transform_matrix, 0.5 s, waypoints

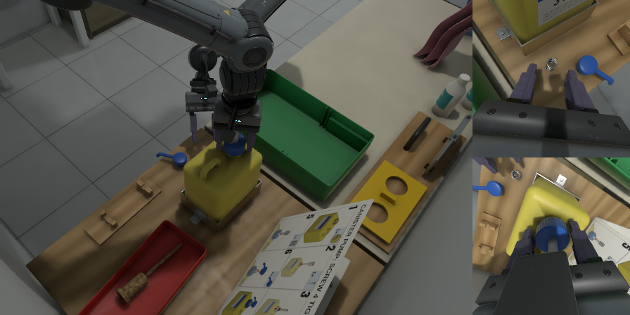R 479 -125 194, 0 0 -100, 69 72 0, 58. L 342 -101 60, 53 -37 -76, -58 -82 0, 45. Base. Camera 849 -504 887, -40 42 -82, 65 75 7
right matrix: -0.719 0.695 0.000 0.479 0.695 0.719 -0.001 -0.125 -0.001 0.000 -1.000 0.194; gripper: 0.058
left matrix: 0.626 -0.575 0.527 0.342 -0.437 -0.818 -0.374 -0.101 0.646 0.004 -0.763 0.060; gripper: 0.045
base: 0.000 0.000 0.000

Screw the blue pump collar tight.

right matrix: -0.945 -0.327 0.002 0.479 -0.327 0.945 -0.002 -0.124 -0.001 -0.003 -1.000 0.195
